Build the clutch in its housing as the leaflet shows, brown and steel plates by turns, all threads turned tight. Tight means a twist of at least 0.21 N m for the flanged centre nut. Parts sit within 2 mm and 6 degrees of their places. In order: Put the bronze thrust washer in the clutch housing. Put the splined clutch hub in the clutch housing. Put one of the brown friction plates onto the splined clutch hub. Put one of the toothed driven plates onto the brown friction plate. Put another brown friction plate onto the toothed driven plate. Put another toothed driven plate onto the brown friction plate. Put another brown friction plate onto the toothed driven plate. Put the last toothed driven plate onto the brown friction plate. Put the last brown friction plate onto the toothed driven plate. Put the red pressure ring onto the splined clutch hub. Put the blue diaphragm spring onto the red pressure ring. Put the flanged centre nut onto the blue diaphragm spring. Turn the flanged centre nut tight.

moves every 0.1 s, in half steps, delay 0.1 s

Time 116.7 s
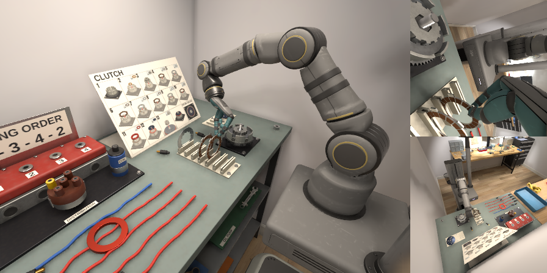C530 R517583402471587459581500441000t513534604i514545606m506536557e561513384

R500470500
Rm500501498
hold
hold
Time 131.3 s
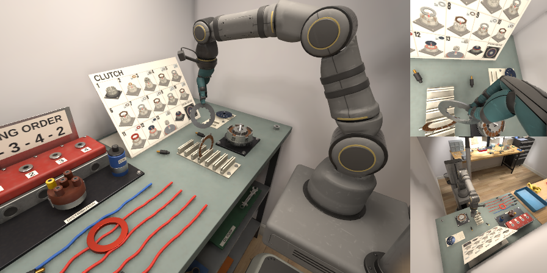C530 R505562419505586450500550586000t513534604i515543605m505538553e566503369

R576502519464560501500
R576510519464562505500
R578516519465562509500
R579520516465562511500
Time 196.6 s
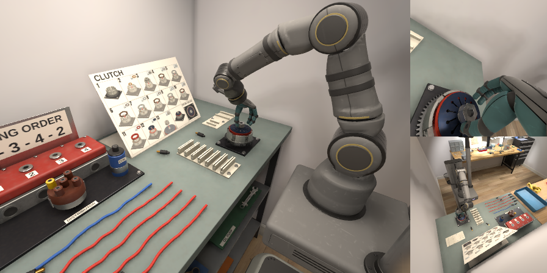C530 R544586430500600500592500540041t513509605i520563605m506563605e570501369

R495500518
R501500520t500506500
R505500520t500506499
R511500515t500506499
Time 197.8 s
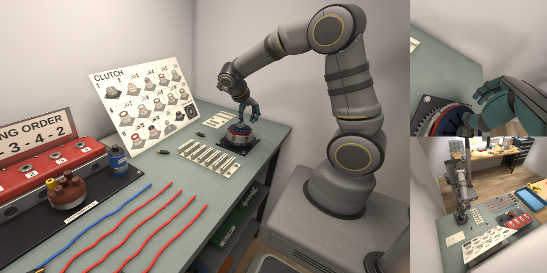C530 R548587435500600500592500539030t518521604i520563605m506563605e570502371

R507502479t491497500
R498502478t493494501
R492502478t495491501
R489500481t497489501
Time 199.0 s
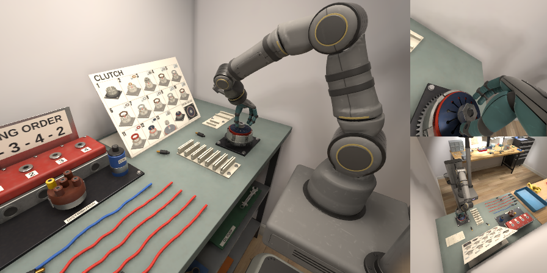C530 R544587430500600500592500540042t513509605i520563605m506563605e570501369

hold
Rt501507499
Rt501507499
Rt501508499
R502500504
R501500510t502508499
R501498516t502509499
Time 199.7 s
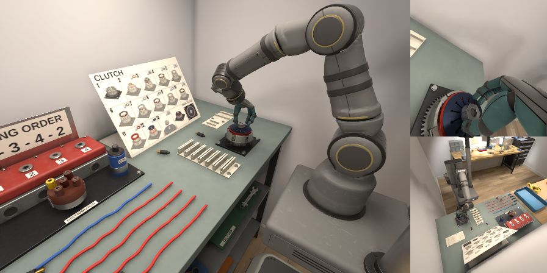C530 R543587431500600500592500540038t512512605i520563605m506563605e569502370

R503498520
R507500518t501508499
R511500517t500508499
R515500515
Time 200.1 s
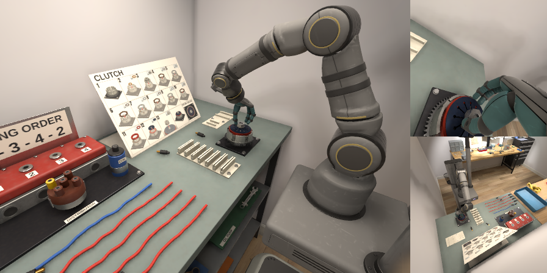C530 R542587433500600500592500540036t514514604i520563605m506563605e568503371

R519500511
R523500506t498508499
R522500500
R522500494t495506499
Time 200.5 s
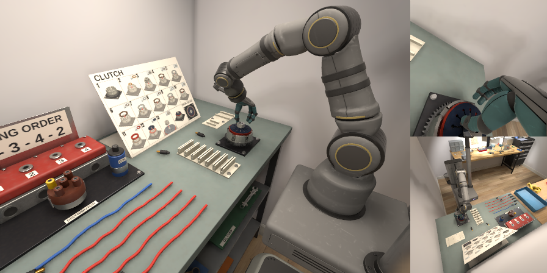C530 R544587435500600500592500539034t517516604i520563605m506563605e569502372

R519500489t494503500
R515500485t493500500
R511500483t492497500
R505502482t492494500
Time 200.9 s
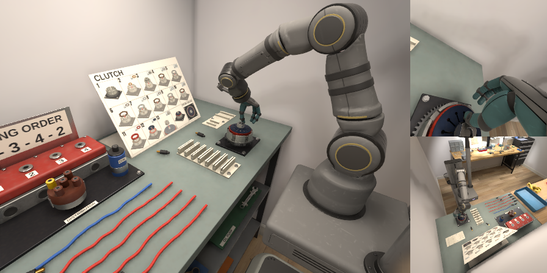C530 R548587435500600500592500539026t516524603i520563605m506563605e571501370

R499502480t493491501
R492502478t495489501
R489502481t497487501
R483502485t500486501
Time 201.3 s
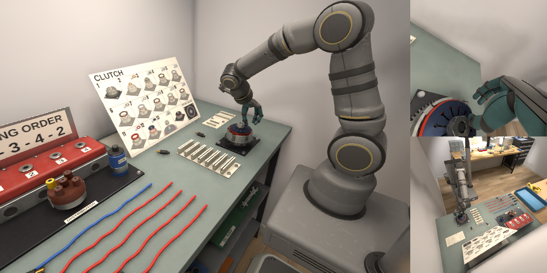C530 R549587432500600500592500539026t510525603i520563605m506563605e572500369

R479502491t502486502
R478502496t504489502
R480500499t506492501
R480500505t507496500
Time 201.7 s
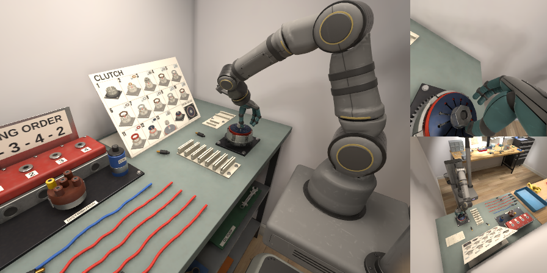C530 R546587429500600500592500540039t506512604i520563605m506563605e571500368

R485500509t505502500e493508515
R487500513t502506500
R493500517t500507500
R495500518
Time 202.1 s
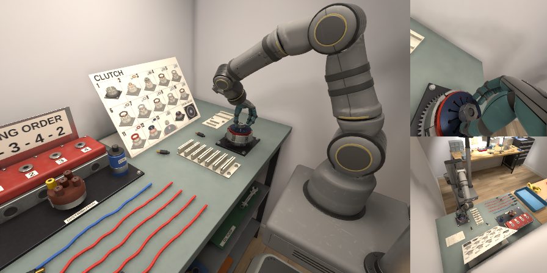C530 R543587430500600500592500540041t513510605i520563605m506563605e570502370

R501500520t500506499
R505500518t500506499
R509500515t500506499
R513500515t500507499
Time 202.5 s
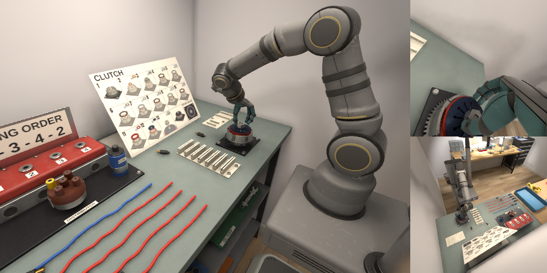C530 R543587433500600500592500540038t513512604i520563605m506563605e569503372

R519500511t500508500
R523500506
R522498500t498509499
R522500496t496509499
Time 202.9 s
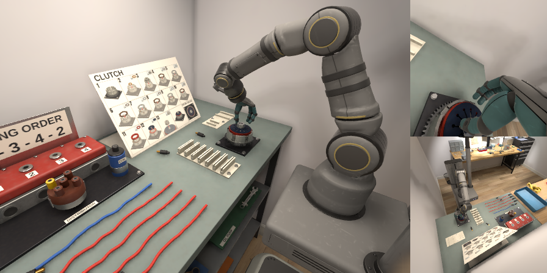C530 R545587435500600500592500540038t516513605i520563605m506563605e569503372

R519500491t494508499
R517500485t492505499
R511500481t491501499
R506502477t491497500
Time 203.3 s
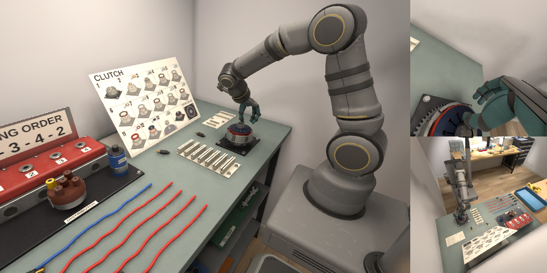C530 R548587435500600500592500539027t517523604i520563605m506563605e571501371

R498502478t493494501
R495502480t495491501
R489502483t497489501
R485502485t499487501
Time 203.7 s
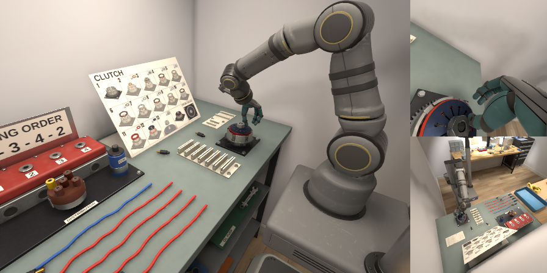C530 R549587431500600500592500539025t509525603i520563605m506563605e572500369

R479500489t501487502
R477500494t504487502
R478502500t505490501
R480502505t507494501
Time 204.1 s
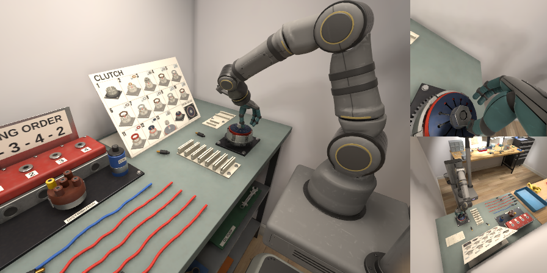C530 R546587429500600500592500540036t506514604i520563605m506563605e572501369

R483500511t506498500
R487500511t502504500
R493500509t500506500
Rt500506500
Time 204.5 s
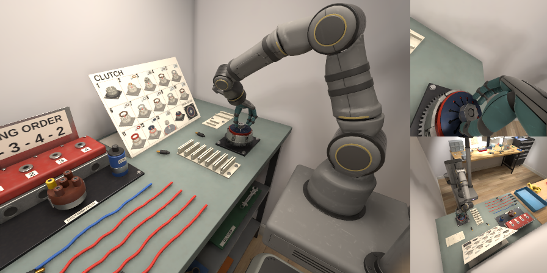C530 R543587430500600500592500540041t513509605i520563605m506563605e569502370

Rt500506500
hold
Rt501506499
Rt501507499
R501500510500496500500t501507499
R499500516500490500500t501508499
R502500522500486500500t502508499
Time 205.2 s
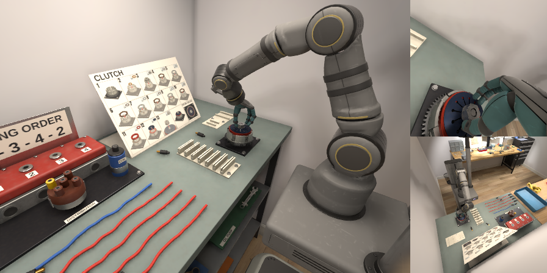C530 R542587431500600500592500540038t512513605i520563605m506563605e569502371

R504500522500484500500t503509499
R510500521500484500500t503509499
R511498519500484498500t502509499
R515498515500484500500t500509499
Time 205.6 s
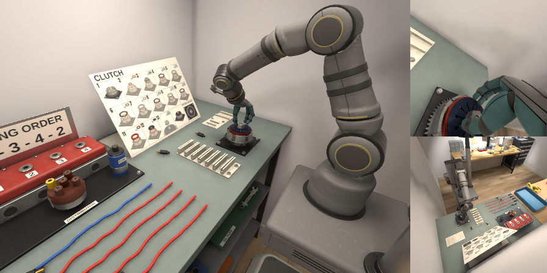C530 R542588434500600500587500549037t514514604i520563605m506563605e569502371

R517500511500484500500
R519500507500482500500t497507499
R518500503500482500500t496505499
R516500499500482500500t495502500
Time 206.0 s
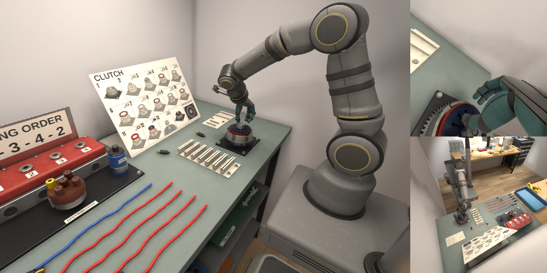C530 R545588437500600500582500557031t517520604i520563605m506563605e571501370

R516500493500484500500t494499500
R511500491500484500500t493497500
R509502487500484498500t493494500
R503502484500482500500t493492501
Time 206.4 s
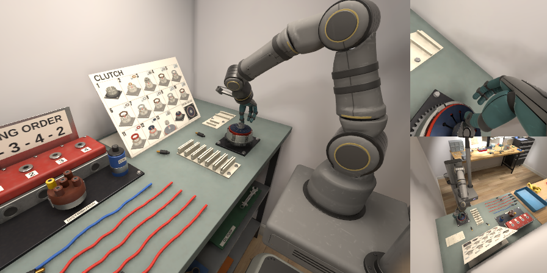C530 R547587436500600500576500565026t515524603i520563605m506563605e574499368

R499502482500482500500t494490501
R493502482498482500500t496488502
R489502485500482498500t498486502
R483502487500482500500t501486502
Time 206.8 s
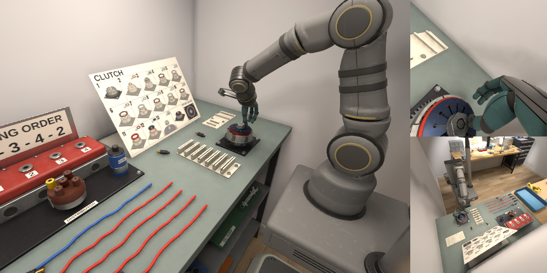C530 R548587434500600500570500572026t509524603i520563605m506563605e577498365

R481502489500482500500t504487501
R479502493500484500500t506490500
R480500499500484500500t507495500
R480500503500484500500t505501500
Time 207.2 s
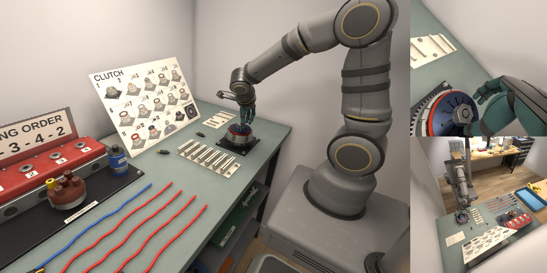C530 R545588432500600500561500580042t508509605i520563605m506563605e578497363

R480500505500484500500t502506500
R483500509500484500500t500507500
R485500513500484500500t500507500
R487500517500484500500t501507500
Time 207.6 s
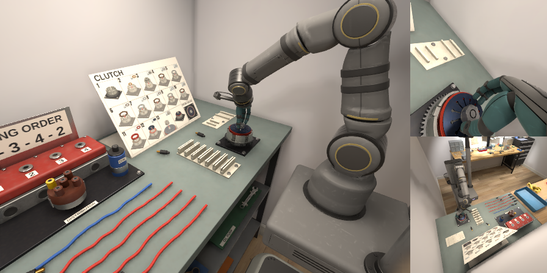C530 R542588432500600500552500585040t512510605i520563605m506563605e578497364

R489500517500484500500t502507500
R483500513500484500500t502508499
R478500504500484500500t502508499
R485500491500484500500t502508499
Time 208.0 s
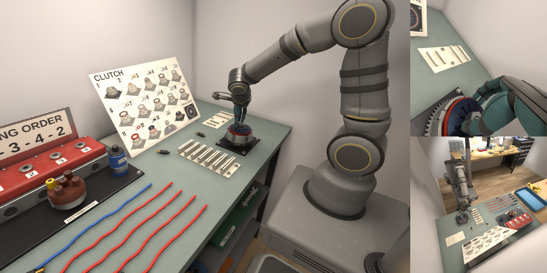C530 R539588434500600500543500590038t512512605i520563605m506563605e577498364

R500500478500484500500t501503500
R514500475500484500500t500498500
R523500478500484500500
R517500489t499497500
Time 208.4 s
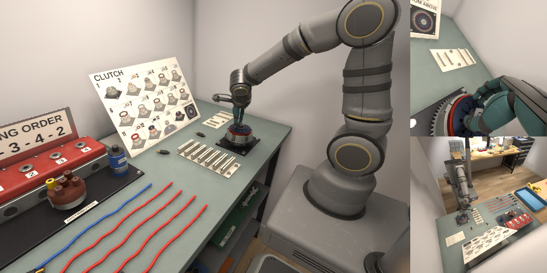C530 R538588432500600500535500594031t514519604i520563605m506563605e580497362

R510500495
R502500500498498500500
hold
hold
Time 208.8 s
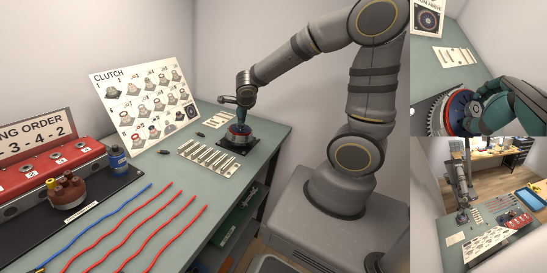C530 R540588430500600500529500596034t513516604i520563605m506563605e582496360

hold
hold
R500498502500498500500t500502500i500498500m500497500
R500498502500484500500t500507500i500492500m500492500
R500498500500470500500i500493500m500494500
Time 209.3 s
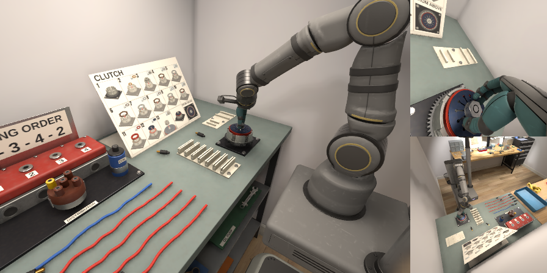C530 R540588430500600500529500596034t513516604i520563605m506562605e582496360

R500498500500472500500t500508499i499496500m500497499
Rt501518495i498494498m499493497
Rt502526490i498490496m499488494
R500500502500506500500t502522493i499492497m500490496
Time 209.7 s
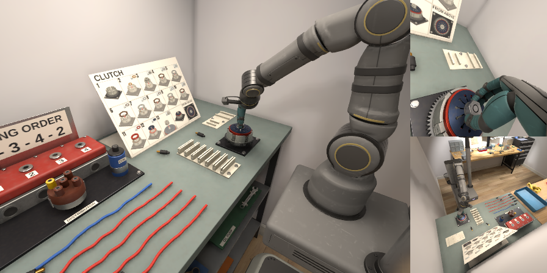C530 R540588430500600500514500599022t513522604i519556605m505557605e585495358

R500500504500540500500t502524491i499491497m500489495
R500498504500578500500t503526490i499489497m500488495
R498498504500606500500t503528488
R498500502502616500500t504531487i498485496m500484494
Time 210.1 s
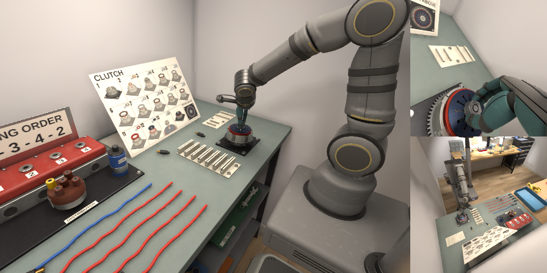C530 R541588430500600499542500591021t512523604i520555604m505556604e581496361

R500500502502620500500
R500500502500620500500
R500500502500618500500
R498500502500612500500
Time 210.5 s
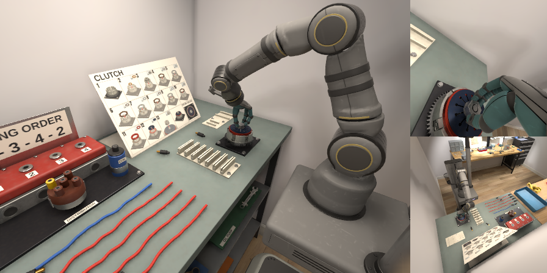C530 R541588430500600500592500539020t510523604i520555605m506556605e569502370

R500500502500578500500
Rt508530487m498484493
R500500500
Rt509529488i498487495
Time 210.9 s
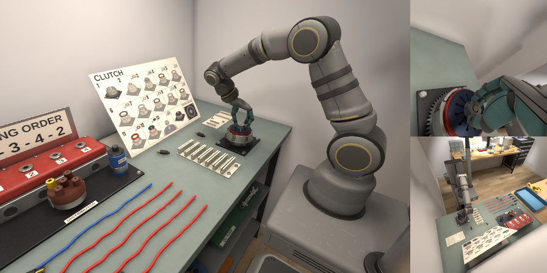C530 R541588430500600500600500497019t510524604i520555605m505556605e563507376

Rt508528488m500486494
Rt506522492i498490496m500490496
Rt501508498i499496499m500497499
Rt499500500i499500500m500501500
Rt499499500i499501500m500501500
Rt500498500i500502500m500502500
Rt500498500i500502500m500502500
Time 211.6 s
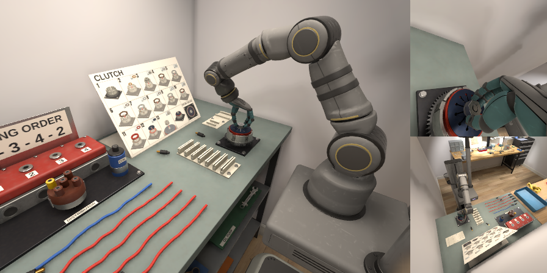C530 R540588430500600500600500497023t510521604i520557605m505557605e563507376

Rt500494500i500505500m500506500
Rt501494500i500506500m500506500
Rt502496500i499504500m501504500
Rm501501500
hold
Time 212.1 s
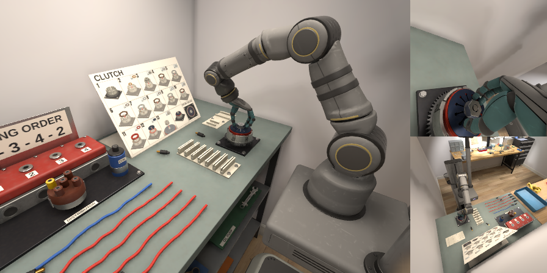C530 R540588430500600500600500497035t511516604i520563605m505563605e563507376

R500500500
R498500500500494500500
R498500500500458500500
R500500500500418500500
R502500500500390500500
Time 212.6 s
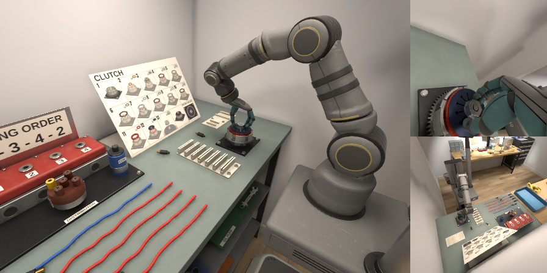C530 R540588430500600500600500504035t512515604i520563605m506563605e563507375

R502498500500382500500t501503500i500498500m500497500
R500498500500380500500t501508500i500492500m500492500
R500498500500386500500t500505500i500495500m500496500
R500500500500422500500t501509499i500496499m500496499
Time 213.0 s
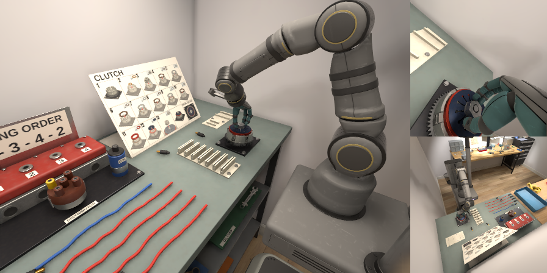C530 R540588430500600500573500569030t513518604i520560605m506560605e573499366

R500500500500462500500t501519495i499492498m499492497
Rt502527490i499488496m499487495
R500500502500506500500t502521493i499490497m500490496
R500500504500542500500t503522492i499489497m500489496
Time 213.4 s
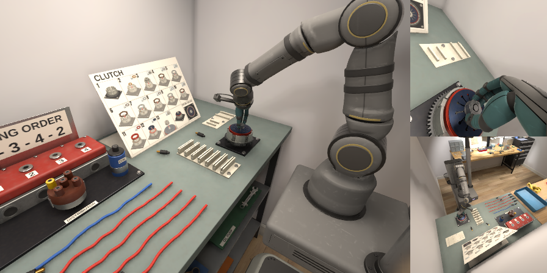C530 R540588430500600500545500590021t513523604i520556605m505557605e579497362

R500500504500584500500t503525490i498488496m500488495
R498500504500612500500t504529487i498487495m500487494e438530555
R500500502500622500500i498487496
R500500502500622500500t507528488
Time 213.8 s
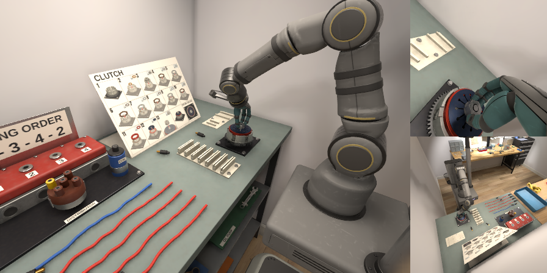C530 R540588430500600500576500565020t510524604i520555604m505557604e572500367

R500500502500616500500m499486494
R500500500500582498500
Rt510528488
hold
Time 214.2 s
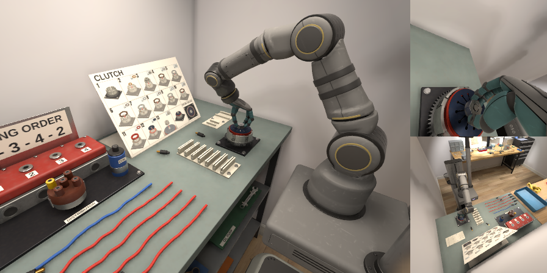C530 R540588430500600500600500502019t508524603i521555605m506557604e563507376

hold
Rt508521492i497490497m499489496
Rt503508498i499496499m500496499
Rt500499500i500501500m500501500
Rt500499500i500501500m500502500
Rt500499500i500502500m500502500
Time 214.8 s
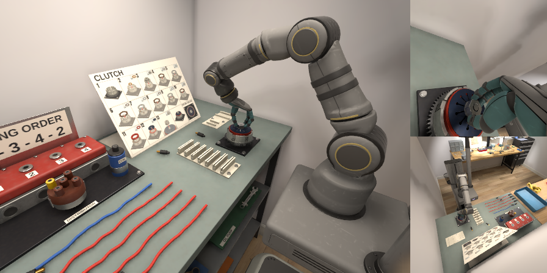C530 R540588430501600500600499497021t509523604i521556605m505557605e563507377

Rt500499500i500502500m500502500
Rt501494500i500506500m500506500
Rt503492500i499506500m500504500
Rt503494500i499504500m500502500
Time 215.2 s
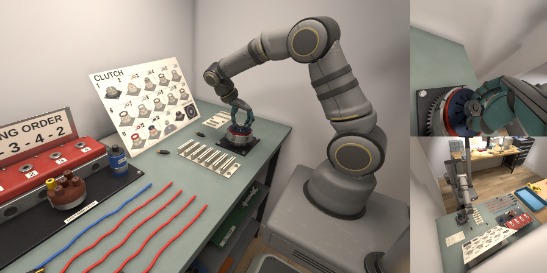C530 R540588430501600500600499497030t509519604i522561605m505562605e563507377

Rt503498500i499501500
hold
hold
R500498500500494502500t501500501
R500498500500464502500
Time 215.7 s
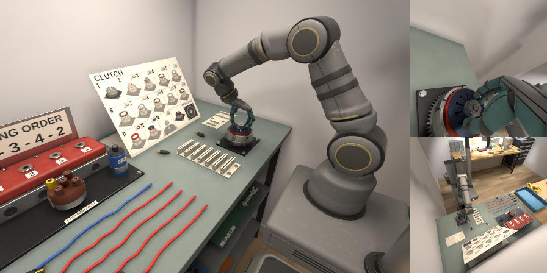C530 R540588430500600500600500497035t512515604i521563605m505563605e563507377

R500500500500428500500
R500500500500402500500
R500500500500394500500
R500498500500392500500
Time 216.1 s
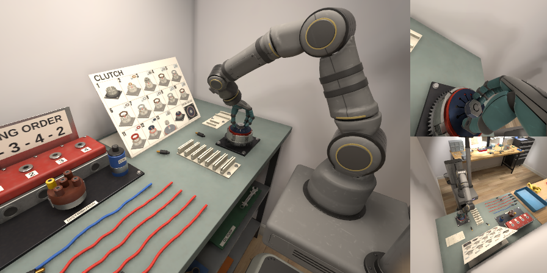C530 R540588430500600500592500540035t513515605i521563605m505563605e567503372

R500498500500392500500t500503500i499498501m500498501
R500498502500392500500t500509500i499492501m500493501
R502500502500400500500t500507499i500493500
R502500500500432500500t500510498i500495499m500495499
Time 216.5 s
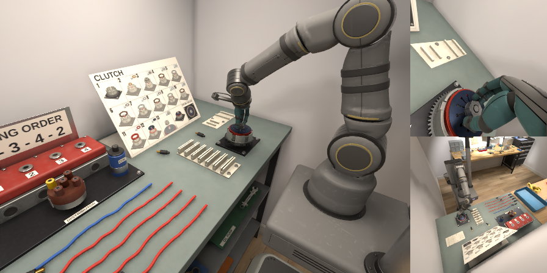C530 R540588430500600500546500589027t513520605i520559606m505559606e578497363

R500500500500466500500t501521493i499491497m500491496
Rt503531487i498486495m500486493
R498498502500506500500t502524491i498489496m500489495
R498498504500540502500t503524491i498489496m500488495
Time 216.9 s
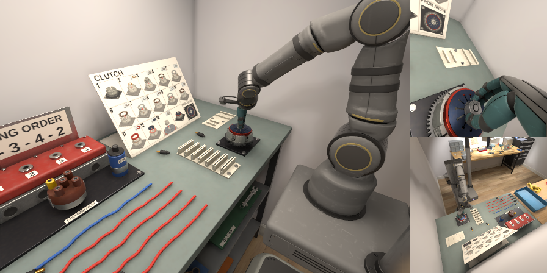C530 R541588430501600500524500597021t513523604i520556605m505557605e583496359

R498498504500574502500t503527489i498487496m499487494
R498500502500598500500t504524491i499489497m499488495
R500500502500608500500t508527489i499488497m499487495
R500500502500610500500t511530487i498487496m500486495
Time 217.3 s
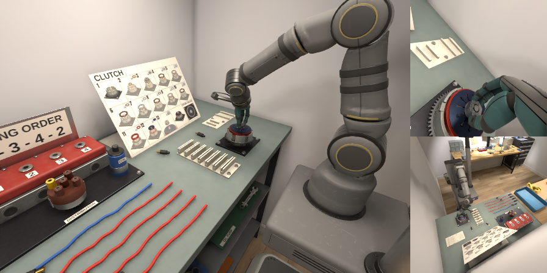C530 R540588430500600500557500582019t507524603i520555605m505556604e577497364

R500498502500610500500t512530487m500486494
R500500500500610498500t513530487e450542556
R500500500498604498500t514529487
R500500500498572500500t515528488m499486494
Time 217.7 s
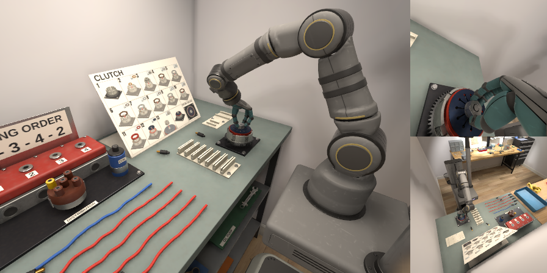C530 R540588430500600500598500520018t506525603i522554605m505557605e566504372

hold
Rt516526489m499487495
hold
R500498500500502500500
